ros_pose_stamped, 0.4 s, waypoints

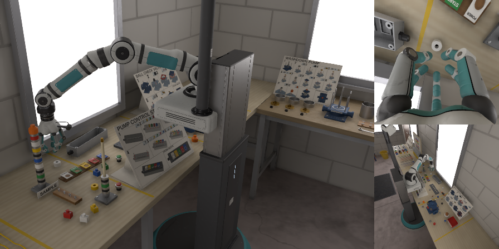R 592 441 877, 0 0 -100, 52 86 0, 41, tips 0 -28 147, 27 -9 146, 17 23 147, -17 23 147, -27 -9 146. Base. Camera -692 1415 1744, 45 -78 -43, -86 -51 4
pose: {position: {x: 0.5924, y: 0.4407, z: 0.8765}, orientation: {x: -0.269, y: -0.963, z: 0.000, w: 0.003}}
gripper: {position: 0.0408}
thumb: {thumb_x: 0.0000, thumb_y: -0.0284, thumb_z: 0.1467}
index: {index_x: 0.0270, index_y: -0.0086, index_z: 0.1464}
middle: {middle_x: 0.0168, middle_y: 0.0227, middle_z: 0.1466}
ring: {ring_x: -0.0167, ring_y: 0.0230, ring_z: 0.1465}
little: {little_x: -0.0269, little_y: -0.0085, little_z: 0.1464}
base: {forward: 0.0000, left: 0.0000, turn_left: 0.000}

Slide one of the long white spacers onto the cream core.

pose: {position: {x: 0.5768, y: 0.4347, z: 0.8231}, orientation: {x: -0.269, y: -0.963, z: -0.001, w: 0.003}}
index: {index_x: 0.0266, index_y: -0.0093, index_z: 0.1467}
middle: {middle_x: 0.0164, middle_y: 0.0226, middle_z: 0.1470}
ring: {ring_x: -0.0169, ring_y: 0.0231, ring_z: 0.1466}
little: {little_x: -0.0275, little_y: -0.0091, little_z: 0.1467}
